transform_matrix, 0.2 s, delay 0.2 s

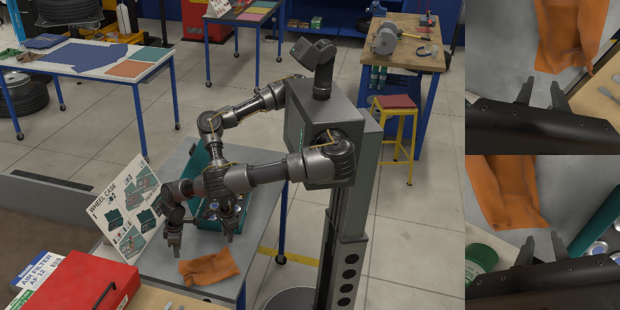R 393 24 920, 0 0 -100, 36 -93 0, 34. L 597 73 919, 0 0 -100, 12 99 0, 34. Base. Camera 530 1337 2168, -10 -83 -54, -99 13 -2
right matrix: 0.932 0.361 -0.004 0.393 0.361 -0.932 -0.001 0.024 -0.004 -0.001 -1.000 0.920; gripper: 0.034
left matrix: -0.993 0.122 -0.001 0.597 0.122 0.993 0.003 0.073 0.002 0.003 -1.000 0.919; gripper: 0.034
base: 0.000 0.000 0.000

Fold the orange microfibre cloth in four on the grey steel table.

right matrix: 0.782 0.623 0.000 0.395 0.623 -0.782 0.000 0.019 0.000 0.000 -1.000 0.913; gripper: 0.038
left matrix: -0.993 0.122 -0.001 0.593 0.122 0.993 0.004 0.069 0.002 0.003 -1.000 0.911; gripper: 0.031
